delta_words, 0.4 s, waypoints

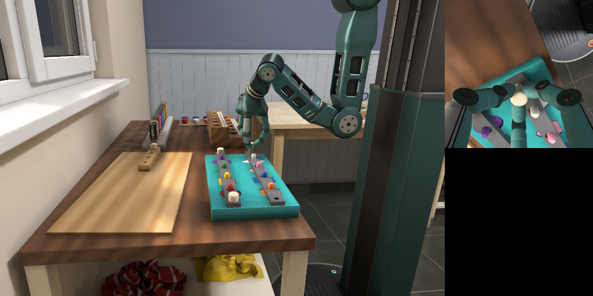R 91 277 913, 0 100 0, 60 -1 -80, 13, tips 0 -14 151, 12 7 151, -15 8 151. Base. Camera 1154, 0 31 95, 100 -1 0

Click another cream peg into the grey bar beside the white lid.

R down 12 open 29t500536472i457477455m543476455 B500500500
